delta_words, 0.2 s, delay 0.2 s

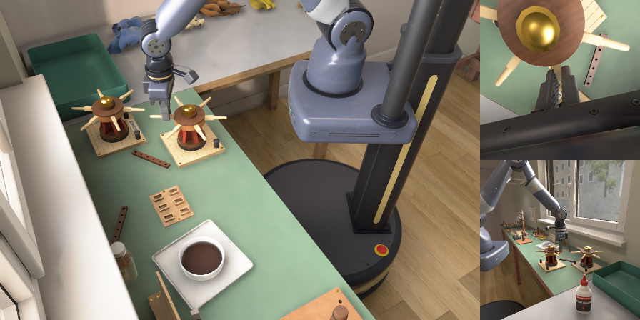R -191 723 871, 0 100 0, -2 0 -100, 8. Base. Camera 833, 0 72 70, 100 -1 0

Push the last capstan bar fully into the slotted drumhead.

R right 12 tipaway 0 close 8 B500500500
